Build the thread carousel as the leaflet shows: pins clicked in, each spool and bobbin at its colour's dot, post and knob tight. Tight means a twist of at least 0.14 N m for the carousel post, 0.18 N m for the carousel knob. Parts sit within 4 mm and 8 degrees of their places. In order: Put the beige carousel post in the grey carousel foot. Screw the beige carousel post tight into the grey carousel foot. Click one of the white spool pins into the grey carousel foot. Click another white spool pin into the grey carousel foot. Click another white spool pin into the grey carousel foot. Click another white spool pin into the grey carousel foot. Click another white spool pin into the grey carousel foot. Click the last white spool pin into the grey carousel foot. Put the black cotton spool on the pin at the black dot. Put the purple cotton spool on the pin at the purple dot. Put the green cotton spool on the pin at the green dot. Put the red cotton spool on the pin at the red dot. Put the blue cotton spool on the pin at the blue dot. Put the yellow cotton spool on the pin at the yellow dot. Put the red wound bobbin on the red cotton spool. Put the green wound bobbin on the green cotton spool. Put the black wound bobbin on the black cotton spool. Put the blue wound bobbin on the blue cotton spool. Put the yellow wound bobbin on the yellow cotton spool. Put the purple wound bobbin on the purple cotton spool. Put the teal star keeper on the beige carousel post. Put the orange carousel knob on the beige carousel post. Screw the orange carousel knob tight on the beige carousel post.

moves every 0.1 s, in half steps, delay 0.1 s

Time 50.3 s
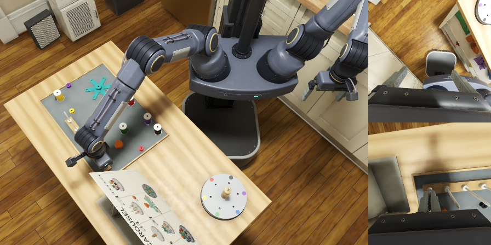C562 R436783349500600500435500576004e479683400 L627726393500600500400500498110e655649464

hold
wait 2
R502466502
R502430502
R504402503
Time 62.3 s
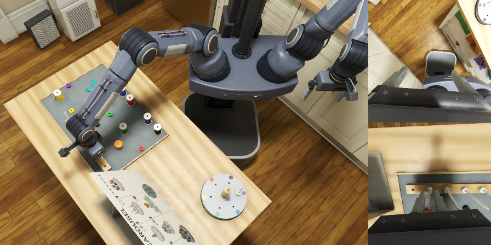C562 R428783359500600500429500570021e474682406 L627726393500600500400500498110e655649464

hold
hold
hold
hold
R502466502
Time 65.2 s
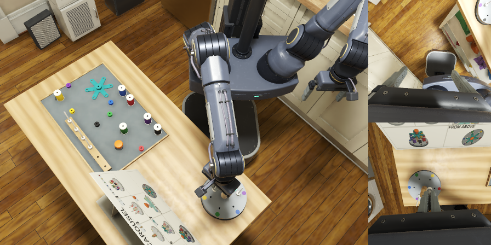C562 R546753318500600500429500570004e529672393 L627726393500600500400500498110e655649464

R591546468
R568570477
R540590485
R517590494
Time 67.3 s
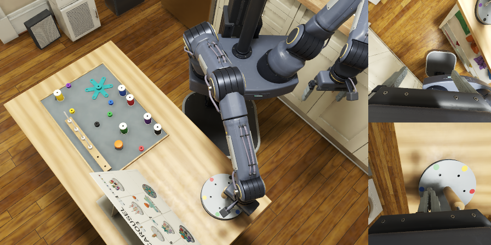C562 R558783313500600500429500570004e539691381 L627726393500600500400500498110e655649464

R500504502
R500496502
R500494502
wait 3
R500494502500500500514
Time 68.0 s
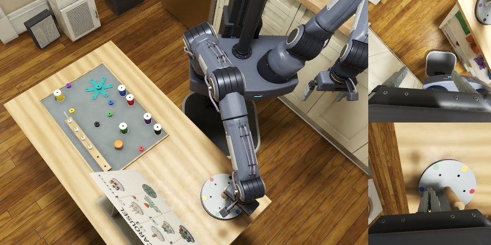C562 R558783313500600500429500570004e539690382 L627726393500600500400500498110e655649464

hold
hold
hold
hold
hold
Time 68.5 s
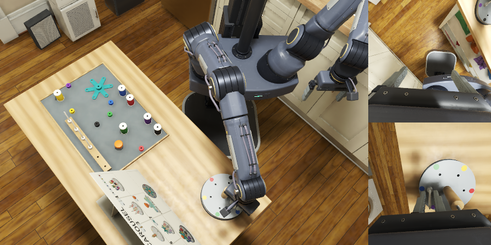C562 R559782313500600500429500570018e539690382 L627726393500600500400500498110e655649464

R498494502
R498466502
R498434502
R491408505
R480402511
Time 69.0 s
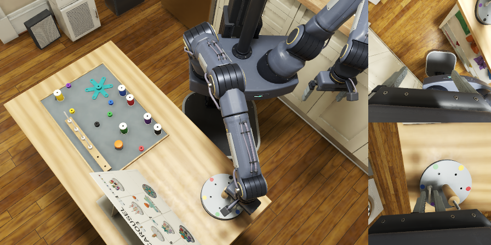C562 R558773313500600500429500570018e538685384 L627726393500600500400500498110e655649464

R453414522
R425434532500500500503
R404454540
R397470543
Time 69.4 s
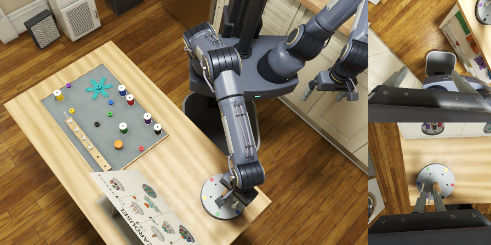C562 R544756319500600499429500570018e529672392 L627726393500600500400500498110e655649464

R397482545
R395488544
R397492545
R393496544
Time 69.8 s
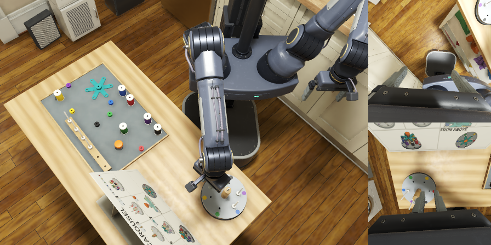C562 R525753326500600500429500570021e517664400 L627726393500600500400500498110e655649464

R395498544
R397502545
R395504544
R395506544
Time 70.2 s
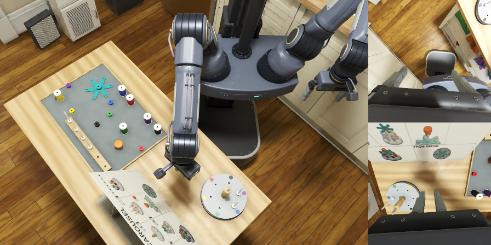C562 R503753335500600500429500570021e507661407 L627726393500600500400500498110e655649464

R397506543
R397508545
R397510543
R397510545
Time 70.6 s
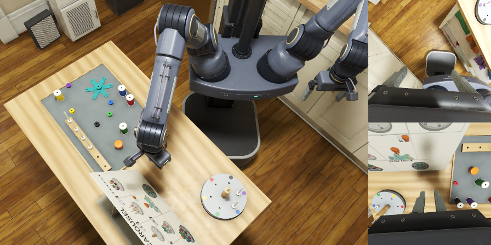C562 R481755344500600500429500570021e498660412 L627726393500600500400500498110e655649464

R395512544
R397514543
R397514543
R397516545
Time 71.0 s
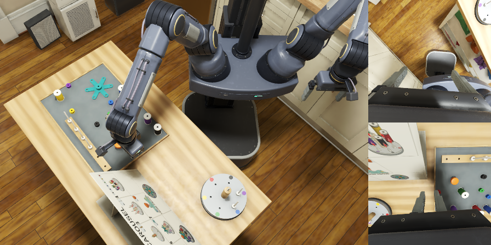C562 R459758353500600500429500570021e490663414 L627726393500600500400500498110e655649464

R397518545
R399518543500502500500
R399518543
R401520543
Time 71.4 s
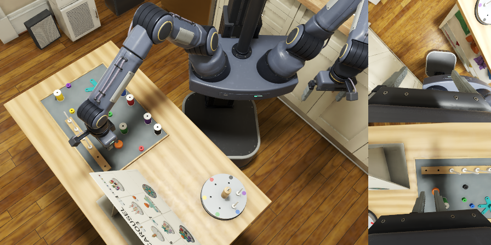C562 R434763363501600500429500571021e481668414 L627726393500600500400500498110e655649464

R416522537
R435522530
R463514517
R487502506
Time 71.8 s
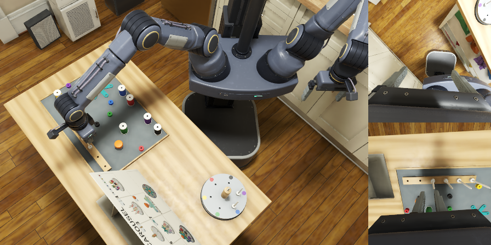C562 R420767368501600500429500571021e474675414 L627726393500600500400500498110e655649464

hold
hold
hold
hold
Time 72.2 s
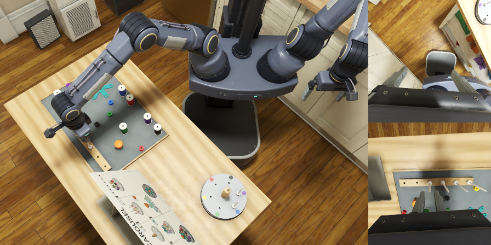C562 R420767369500600500429500571021e474675414 L627726393500600500400500498110e655649464

R502534502
R502568502
R500580502
R500566500
